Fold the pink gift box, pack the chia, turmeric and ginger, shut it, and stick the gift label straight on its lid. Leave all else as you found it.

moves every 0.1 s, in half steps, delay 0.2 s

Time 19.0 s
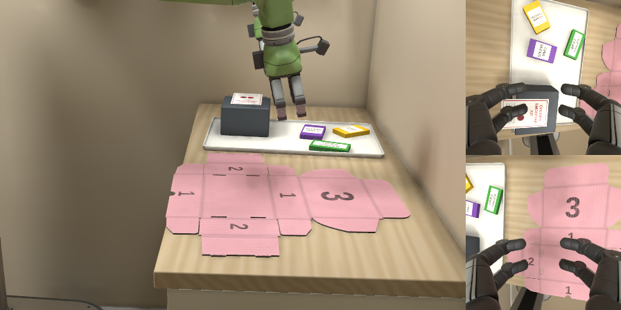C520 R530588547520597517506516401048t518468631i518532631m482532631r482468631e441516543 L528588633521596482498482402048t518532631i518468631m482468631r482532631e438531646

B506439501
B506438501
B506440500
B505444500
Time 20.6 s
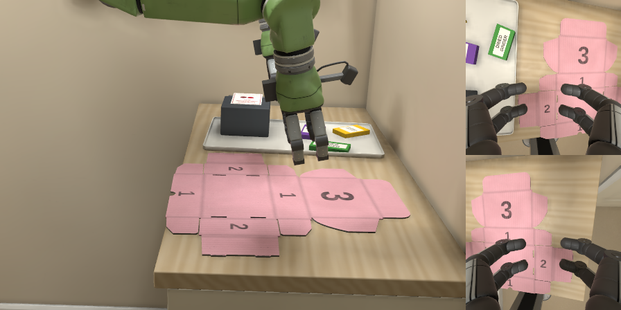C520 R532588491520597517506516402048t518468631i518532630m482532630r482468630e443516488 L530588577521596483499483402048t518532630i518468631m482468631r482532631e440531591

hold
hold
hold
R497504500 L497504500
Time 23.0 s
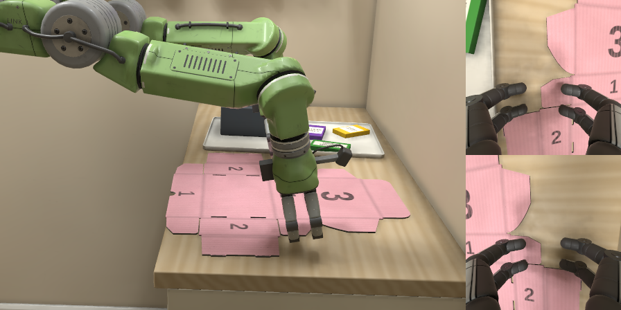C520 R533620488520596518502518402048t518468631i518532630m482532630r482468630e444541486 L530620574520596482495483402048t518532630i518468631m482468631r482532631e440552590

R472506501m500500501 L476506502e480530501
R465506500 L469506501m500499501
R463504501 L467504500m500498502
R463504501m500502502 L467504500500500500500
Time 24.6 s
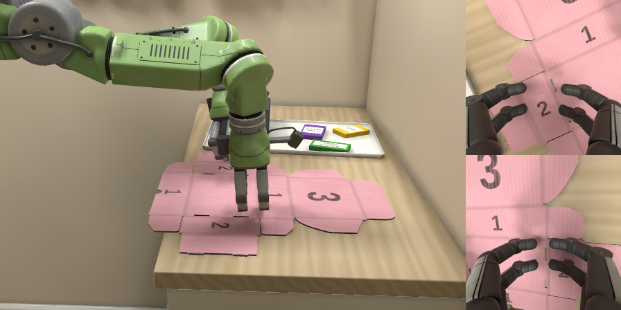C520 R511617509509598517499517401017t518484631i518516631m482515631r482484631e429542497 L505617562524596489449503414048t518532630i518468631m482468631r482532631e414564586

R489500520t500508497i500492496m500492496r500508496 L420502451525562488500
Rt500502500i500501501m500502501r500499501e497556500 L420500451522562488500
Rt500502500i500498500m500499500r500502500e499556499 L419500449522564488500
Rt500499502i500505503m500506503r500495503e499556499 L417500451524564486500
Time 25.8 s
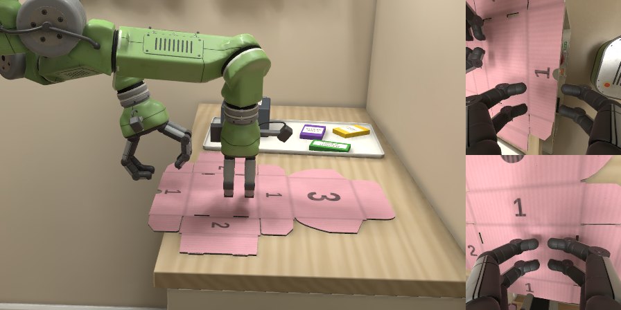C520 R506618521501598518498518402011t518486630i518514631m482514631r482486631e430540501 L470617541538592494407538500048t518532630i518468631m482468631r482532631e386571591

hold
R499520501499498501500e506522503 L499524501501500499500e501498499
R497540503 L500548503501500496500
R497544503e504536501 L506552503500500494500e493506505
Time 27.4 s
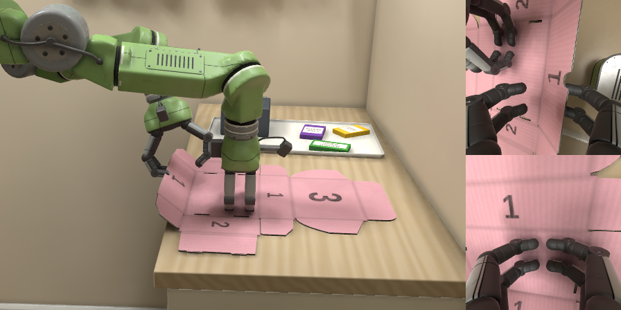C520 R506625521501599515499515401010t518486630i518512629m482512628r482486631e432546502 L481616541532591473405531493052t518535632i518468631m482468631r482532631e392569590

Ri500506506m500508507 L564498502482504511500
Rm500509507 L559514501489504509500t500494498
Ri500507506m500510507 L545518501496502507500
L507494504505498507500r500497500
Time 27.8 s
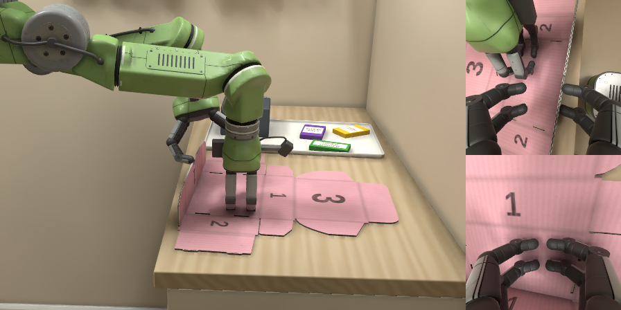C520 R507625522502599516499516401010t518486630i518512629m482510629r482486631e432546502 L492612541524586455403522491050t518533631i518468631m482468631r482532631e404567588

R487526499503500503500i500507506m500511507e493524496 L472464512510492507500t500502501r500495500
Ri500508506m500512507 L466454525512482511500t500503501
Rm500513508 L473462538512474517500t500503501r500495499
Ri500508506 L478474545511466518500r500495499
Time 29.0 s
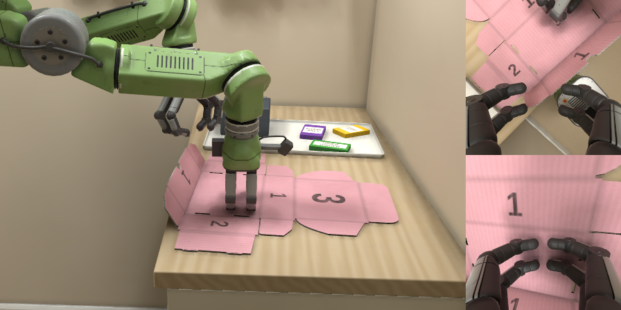C520 R507625522502599516499516401011t518486630i518514630m482512630r482486631e431548502 L481605565516598486429501429048t518532631i518468631m482468631r482531630e397558590

Rm500517508 L457514561518434519500
L457512561518434519500
Rm500517508 L460512555516438518500
Rm500518508 L476506535510460512500
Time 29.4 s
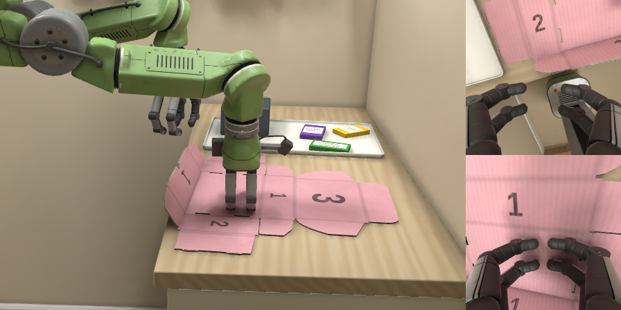C520 R507625522502599516498516401012t518486630i518514631m482512630r482486631e431548502 L471608578506600503469504405048t518532631i518468631m482468631r482531630e393554592

L492502512
L500500500501498501500
hold
Rm500518508
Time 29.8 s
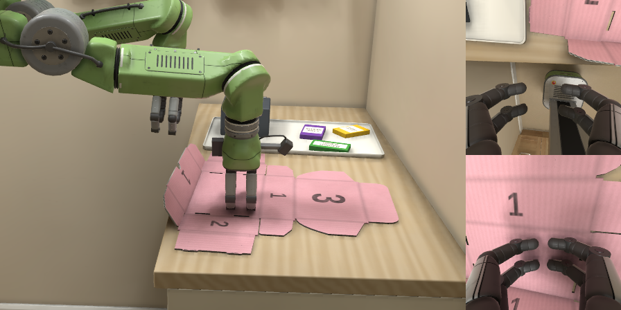C520 R507625522502599516498516401012t518486630i518515631m482513630r482486631e431548502 L465609586495599510498510401048t518532631i518468631m482468631r482532630e393554592

hold
Rm500519508 L501500496
Ri500507506 L503500494
hold
L503500497
hold
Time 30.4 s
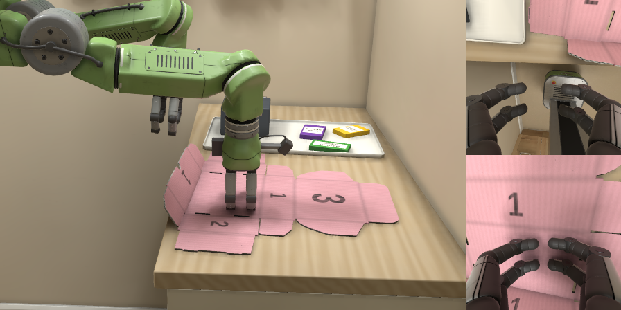C520 R507625522502599516498516401012t518486630i518515631m482514630r482486631e431548502 L465610586495599510498510401048t518532631i518468631m482468631r482532630e393554592

hold
L516532509500508500500
Ri500506505m500519508 L533564520500514500500
Ri500506505 L537574516500512500500
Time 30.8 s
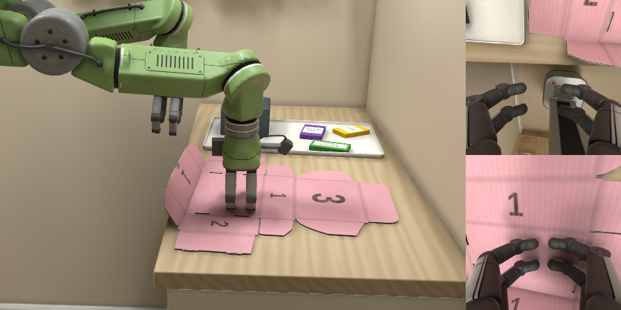C520 R507625522502599516498516401012t518486630i518515631m482514630r482486631e431548502 L466610586495599510497510401048t518532631i518468631m482468631r482532630e394554592

L537560504
L544528503501502499500
L555494505
Re498508496 L561474499e556500495
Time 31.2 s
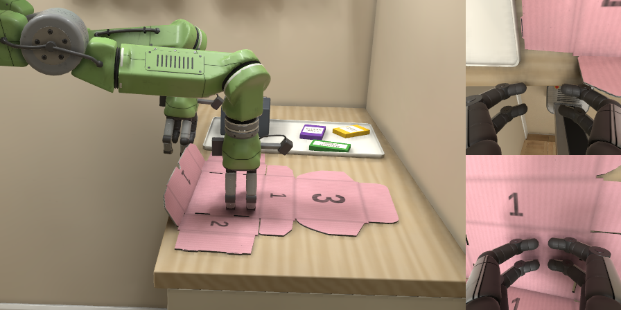C520 R507625522502599516498516401012t518486630i518515631m482514630r482486631e431548502 L474623589495599510491510401048t518532631i518468631m482468631r482532630e399560592

Ri500505505 L559472489
L556472475
L551476463
L542484452
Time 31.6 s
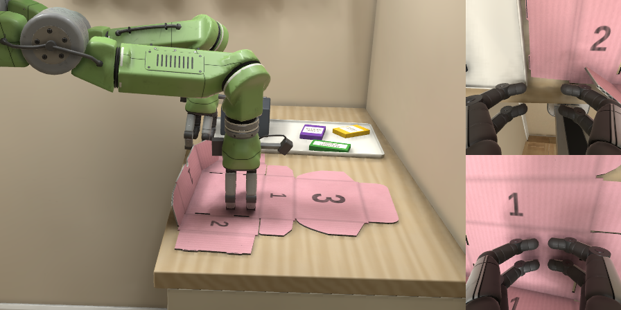C520 R507625522502599516498516401012t518486630i518515631m482514630r482486631e431548502 L486619589496599511490510401048t518532631i518468631m482468631r482532630e411559590

L535490442
Ri500505504 L523500437
L513506436
L501512441
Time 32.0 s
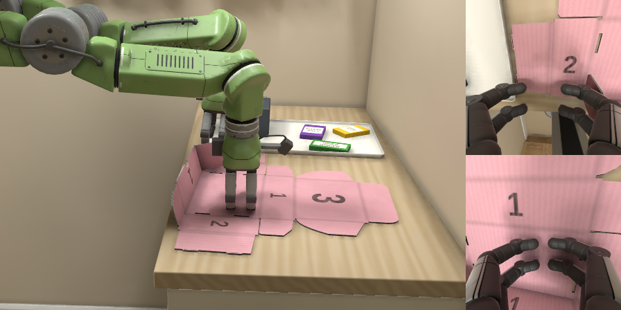C520 R507625522502599516498516401012t518486630i518515631m482514630r482486631e431547502 L494616578496599511490510401048t518532631i518468631m482468631r482532630e421555587

L501512452r500501500
L535498480
R488530495i500504504 L574482509499498499500r500502501
L590478521494496495500
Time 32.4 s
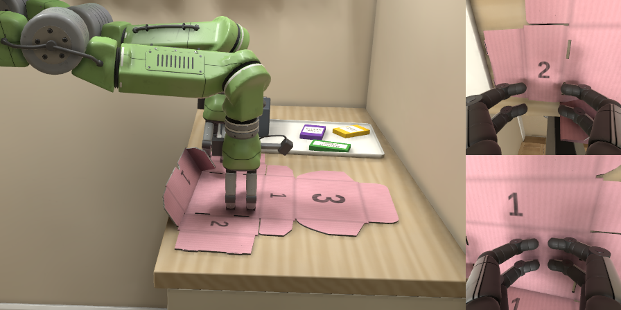C520 R507625522502599516498516401012t518486630i518515631m482514630r482486631e431547502 L495618568496599511490511401048t518532631i518468631m482468631r482531630e424554582

L583486517487492491500
Rm500519509 L572496507478486485500r500500499
L569500502474482481500r500500499
L565504500472482480500
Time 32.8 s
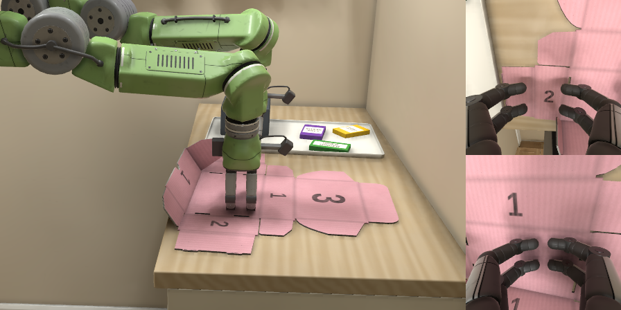C520 R507625522502599516498516401012t518486630i518514631m482514630r482486631e431547502 L513615571499600505495504400048t518532631i518468631m482468631r482533631e437549582

L565504498472482480500
L565504498472482480500
L561504499475482480500
L540504498483488487500
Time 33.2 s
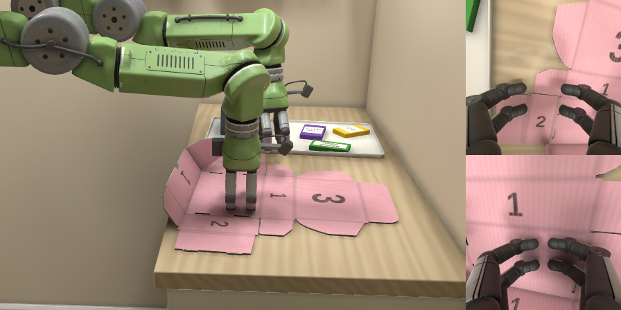C520 R507625522502599516498516401012t518486630i518514631m482514630r482486631e431547502 L526615570512598486507485401048t518532631i518468631m482468631r482532630e442549586

hold
Rm500520509
L500500500
Rm500520510
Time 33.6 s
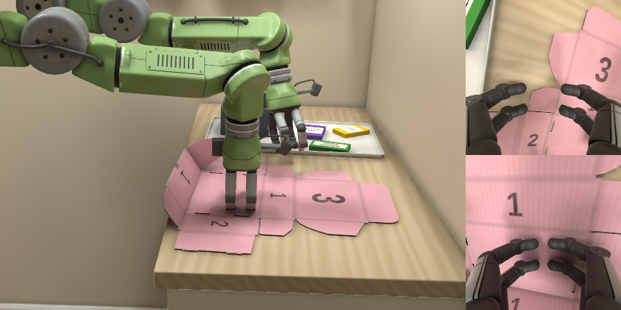C520 R507625522502599516498516401012t518486630i518514631m482514630r482486631e431547502 L533616570520595477512474404048t518532631i518468631m482468631r482532630e444549589

hold
hold
L499502499
hold
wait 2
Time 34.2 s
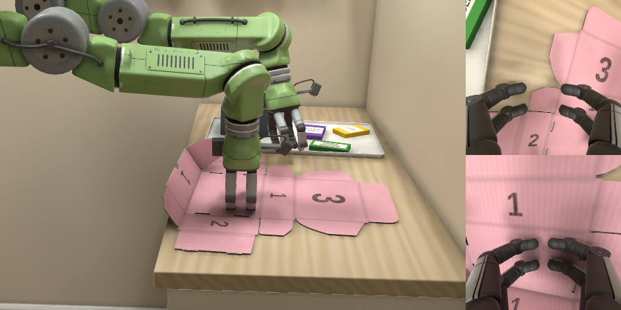C520 R507625522502599516498516401012t518486630i518514631m482514630r482486631e431547502 L533616570521595477512474404048t518532631i518468631m482468631r482532630e444550589

L500516497
L500532497
Ri500504504 L498540496
L500536494
L499522486
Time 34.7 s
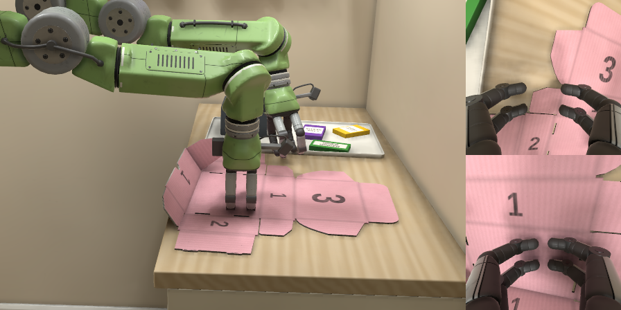C520 R507625522502599516498516401012t518486630i518514631m482514630r482486631e431547502 L533619570521595477512474404048t518532631i518468631m482468631r482532630e444551589

L501508479
L496506475
L496506475
L495506479
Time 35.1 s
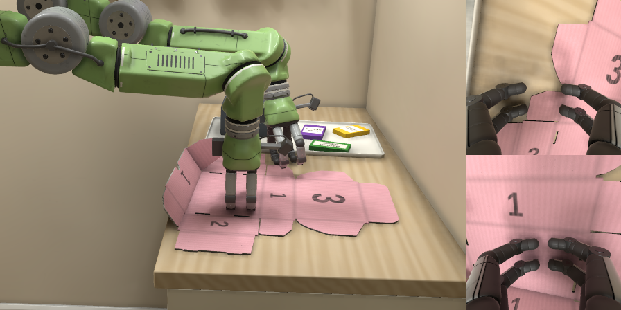C520 R507625522502599516498516401012t518486630i518514631m482514630r482486631e431547502 L533623568521595477512475404048t518532631i518468631m482468631r482532630e444552588

Ri500503504m500520510 Lm500505500
L495504490m500508499
L495498490m500509499
L495490487m500510499
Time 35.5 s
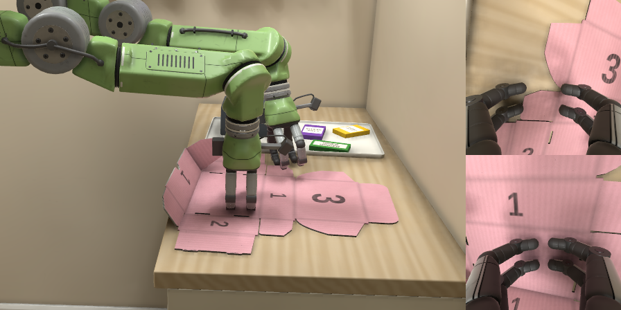C520 R507625522502599516498516401012t518486630i518515631m482514630r482486631e431547502 L533623566521595478512475404048t518532631i518468631m482462631r482532630e444551587

L497480486m500512498
L499472483m500514497
L498470479m500516496
Ri500502503 L498472473m500518496
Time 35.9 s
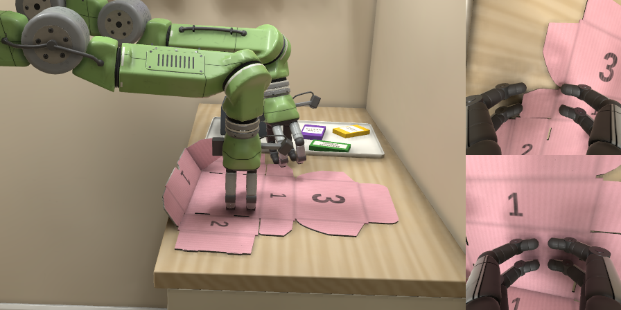C520 R507625522502599516498516401012t518486630i518515631m482514631r482486631e431547502 L533621565521595478511475404048t518532631i518468631m482460632r482532630e444551587

L497476470m500519495
L498488473m500519495
Lm500519496
L498510487497498500500m500517498
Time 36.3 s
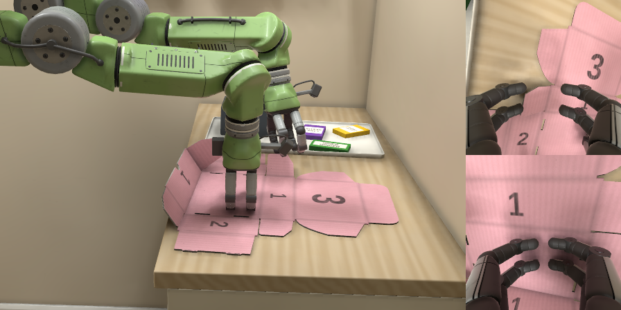C520 R507625522502599516498516401013t518486630i518515631m482515631r482486631e431547502 L532614563521595478511476404048t518532631i518468631m482462631r482532630e443549586

Ri500501502m500519509
Lm500505504
L500514492m500498507
Ri500501502 Lm500492509
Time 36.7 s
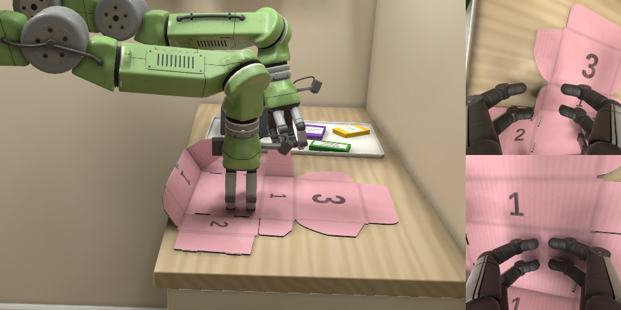C520 R507625522502599516498516401013t518486630i518515631m482515631r482486631e431547502 L532612561521595478512475404048t518532630i518468631m482481623r482532630e444548585

Lm500488511
Ri500500502m500518509 Lm500486512
Lm500485512
Lm500486510
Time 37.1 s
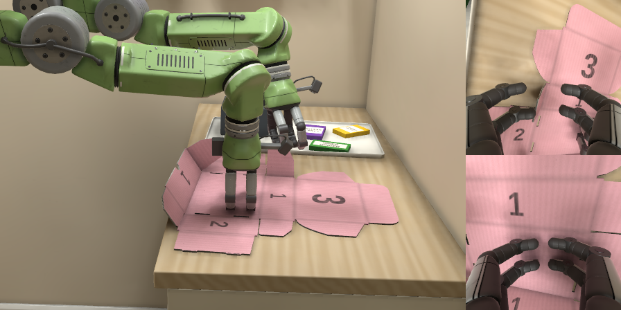C520 R507625522502599516498516401013t518486630i518515631m482515631r482486631e432547502 L532612561521595478512475404048t518532631i518468631m482480624r482532630e444548585

Lm500492507
Ri500500501 L498512496
L501500514499500499500m500509499
L498506528499508499500m500513498
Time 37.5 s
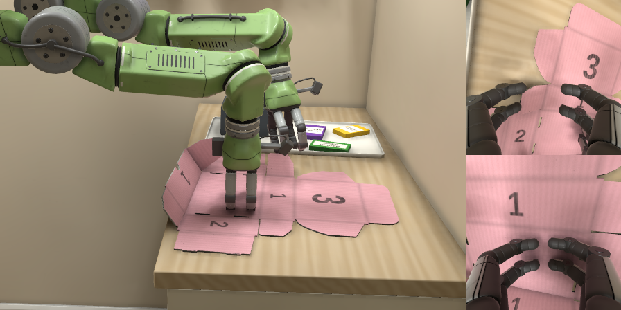C520 R507625522501599516498516401012t518486630i518514631m482514631r482486631e431547502 L533613562521595478512475404048t518532631i518468631m482455636r482532630e444548585

L498532531500518497500m500510496
L495550523498526496500m500505496
L493544510498532496500
Rm500519510 L493528493500528494500
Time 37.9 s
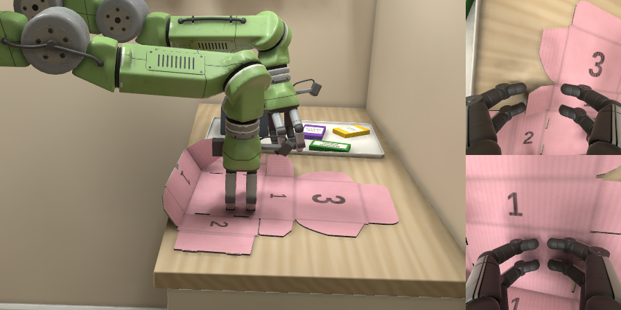C520 R507625522501599516498516401011t518486630i518513630m482514630r482486631e431547502 L532616566520595476505475403048t518532631i518468631m482466634r482532630e443549588

L493514475500516497500m500500499
Ri500502502 L494498462501506499500
L497476459
L497462459
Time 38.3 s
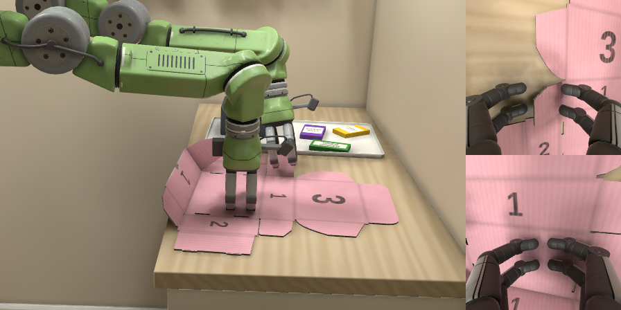C520 R507625522501599516498516401011t518486631i518514630m482514630r482486631e431547502 L531623565518594472487474404048t518532630i518468631m482468631r482532630e443552589

L497456453
Rm500520510 L496464445
L495478438
L495494435
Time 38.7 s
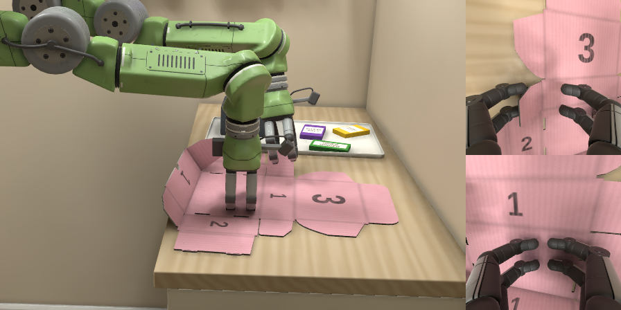C520 R507625522501599516498516401011t518486631i518514630m482514630r482486631e431547502 L530616557518594473486475404048t518532631i518468631m482467631r482532630e443550585

L495512435
R483514495t500495500i500507502m500525509r500495500 L496504461
R468484487500500503500t500489501i500515502m500533507r500489500e467520491 L500462511m500502499e499504507
R450458475497500503500t500485500i500522500m500540504r500485500e447516489 L493436543t500496500i500505500m500501500r500495500e485506522
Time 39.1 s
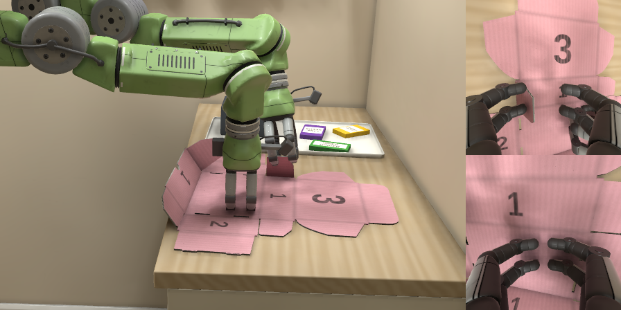C520 R507625522501599516498516401012t518486631i518514631m482514630r482486631e431547502 L529614544518595473486475404048t518532631i518468631m482467631r482532630e443548579

R431444466494502500500t500487501i500514499m500535499r500486500e432508486 L470442538500500494500t500490500i500511500r500489500e491504516
R419438461492502500500i500506499m500506496 L444472511501500490500t500490500i500512500r500488500
R411446455492502503500i500500499m500485496e459496492 L417512481504498487500t500488500i500512500r500488500e412556501
R413450455492502503500t500499500m500481496e432508486 L407544463505498486500i500505500r500490500
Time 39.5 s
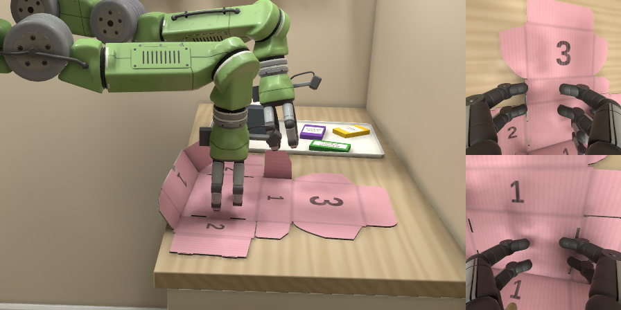C520 R499618517500599514498514401045t518471631i518533632m482551636r482472631e421549500 L528605548519594473486475404039t518528631i518472631m482468630r482528630e439549581

R418450454492502503500t500500499i500499499m500486497e432518488 L411560455505498486500t500494500i500505500r500495500e445544498
R422460452489502503500e437518488 L431556463502500489500t500504499i500502499m500503499r500499499e422542502
R427478446487502505500 L463530482t500501497i500512495m500514496r500491495e456530503
R431502439486504506500 L486512498500500497500t500501500i500502500m500504500r500499500
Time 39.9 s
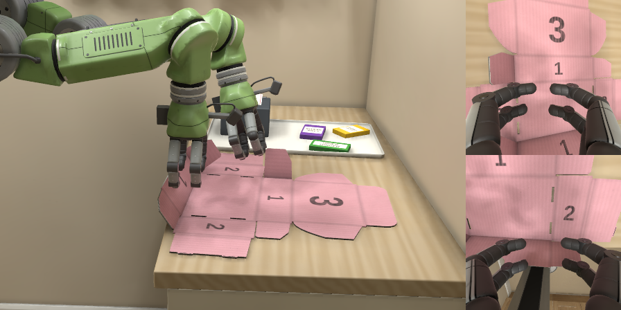C520 R481607508499600508496508400049t518468632i518533631m482535631r482468631e405551497 L510611542528593476485480403017t518516631i518483631m482468631r482516630e420561581

R441522431486504506500 Lt500498501m500506501r500500502
R443540426483504506500 Lt500498502m500508502
R445548424483504506500 Lt500497501m500511501
R455540439486502503500 Lt500494497i500510495m500508496r500490495
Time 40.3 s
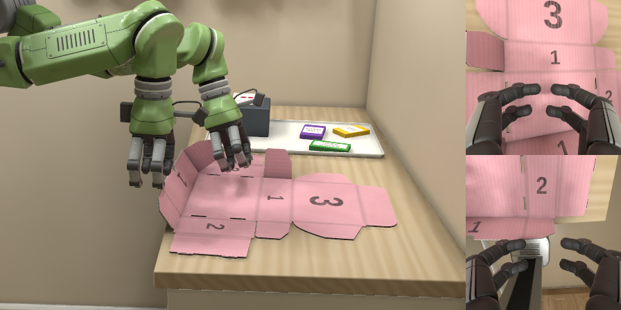C520 R468606496497600499494499400048t518468631i518532630m482533631r482468631e393553495 L506615540532592477484481403014t518517630i518487630m482475630r482513629e414565582

R475520468 Lt500499500i500500501m500501500r500501500
R491504492 Lt500500501i500498501m500501501r500502501
R499500501499500501500 Lm500501502
Lr500502501
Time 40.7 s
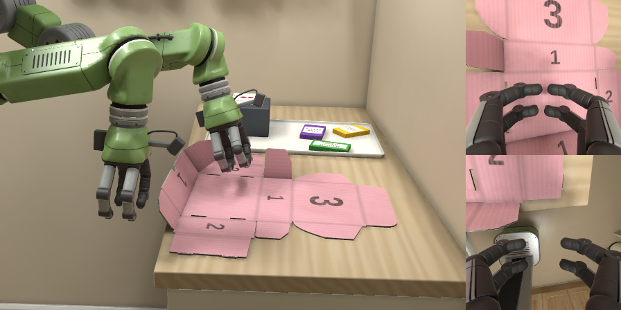C520 R459614483495599491492490401048t518468631i518532630m482533631r482468631e386557494 L506615539532592477484481403006t518513629i518491628m482485629r482509628e414564582

hold
hold
R497498500
L496498502
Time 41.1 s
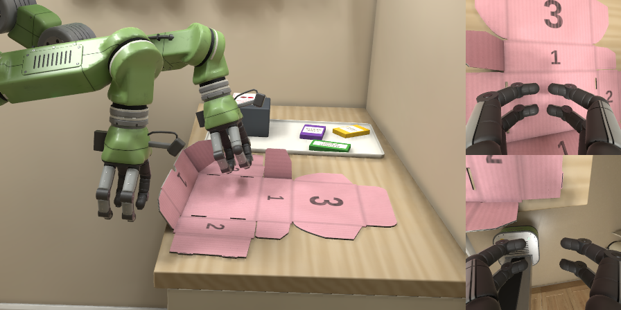C520 R459614483494599490492490401048t518468631i518532630m482533631r482468631e386557494 L506616540532592477484481403012t518514631i518486630m482486630r482513630e414564582

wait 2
L499498501
hold
L497500500
L493510490
L488522481500502500500
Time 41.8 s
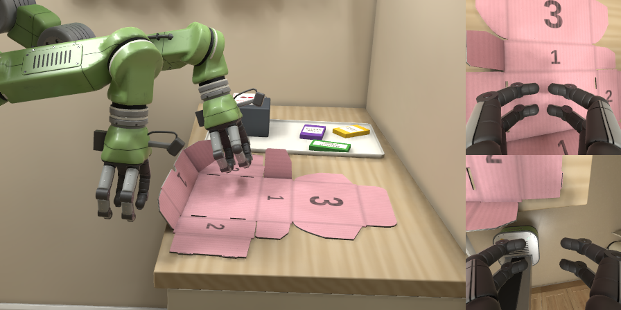C520 R459614483494599490492490401048t518468631i518532630m482533631r482468631e386557494 L506615540532592477484481403012t518514631i518486630m482486630r482514630e414564582

L491532483
R499504499 L495534493
R503536494 L499530501
R508568488500502500500e510538498 L499522501e500502500
